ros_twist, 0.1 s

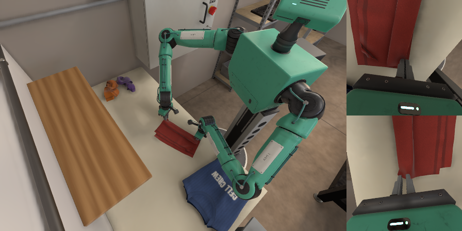R 496 -187 830, -3 4 -100, 79 62 0, 11. L 342 19 802, 7 -7 -100, -79 -61 -1, 2. Base. Camera 726 430 1776, -24 -53 -81, -94 35 5

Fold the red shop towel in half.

right_twist: {linear: {x: 0.097, y: 0.040, z: 0.000}, angular: {x: -0.05, y: -0.04, z: 0.00}}
right_gripper: {position: 0.009}
left_twist: {linear: {x: 0.000, y: 0.000, z: 0.000}, angular: {x: 0.00, y: 0.00, z: 0.00}}
left_gripper: {position: 0.000}
cmd_vel: {linear: {x: 0.000, y: 0.000}, angular: {z: 0.00}}
